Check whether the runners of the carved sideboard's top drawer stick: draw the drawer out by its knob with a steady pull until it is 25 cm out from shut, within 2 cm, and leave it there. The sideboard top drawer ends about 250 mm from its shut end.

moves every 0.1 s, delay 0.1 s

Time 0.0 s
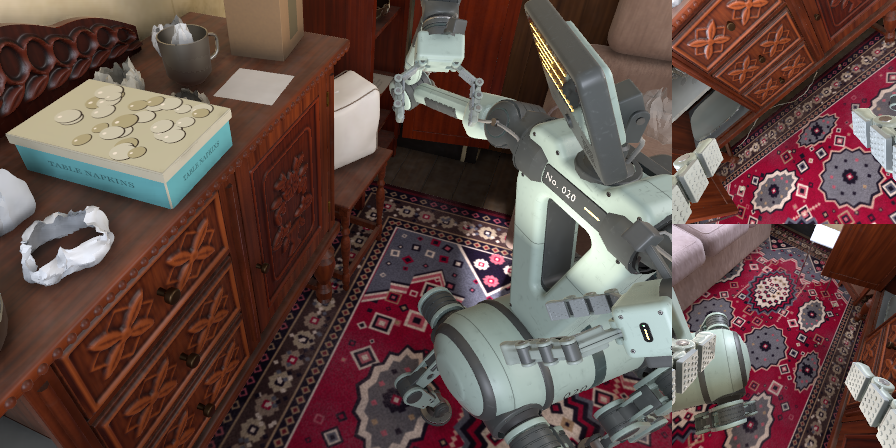C543 R542631453496563422400497504116e542664547 L555630341432565534565531570116e652647290

hold
L497504499501499500500
L493509498502498500494
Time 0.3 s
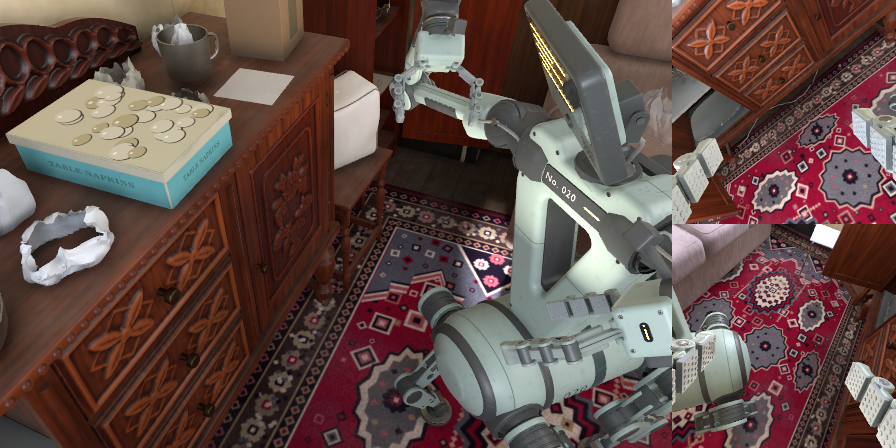C543 R542631453496563422400497504116e542664547 L554631341432565534564530570116e652648290

L484517496504497500500
L474526495506495500493
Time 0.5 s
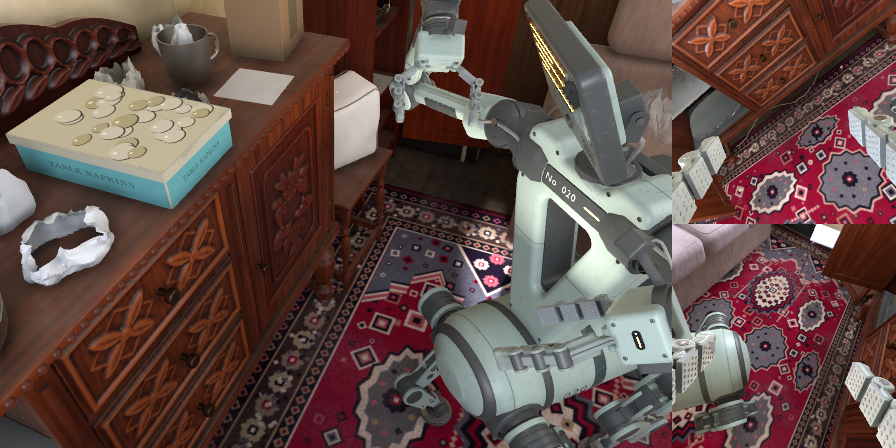C543 R542631453496563422400497504116e542664547 L552633340431564534563529572110e650650290

L465531497506494499500
L461530500507493499494e491504498
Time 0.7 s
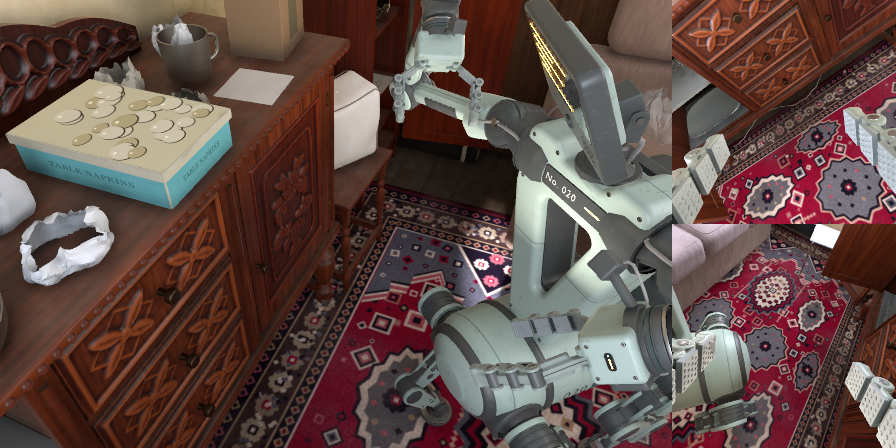C543 R542631453496563422400497504116e542664547 L543641339430563535560524577105e648655289

L458525503507493500500e472517497
L455523508507494500494
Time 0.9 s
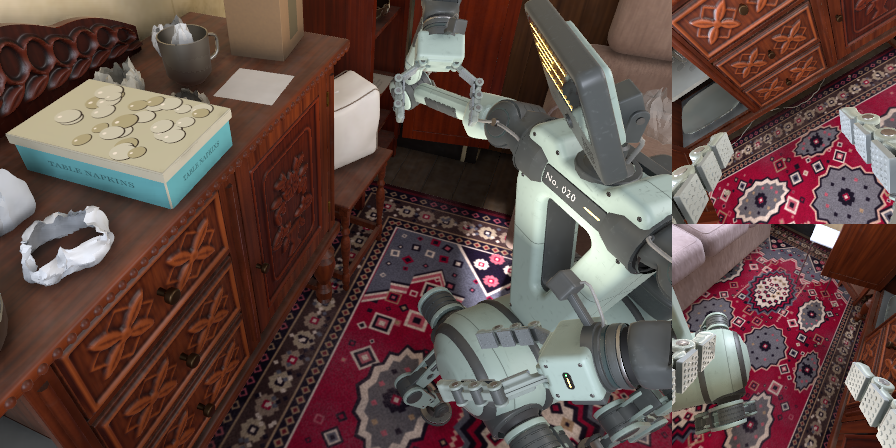C543 R542631453495563422400497504116e542664547 L534647339429561534556519581100e642658289

L453519512506494500500
L453516515505494501494
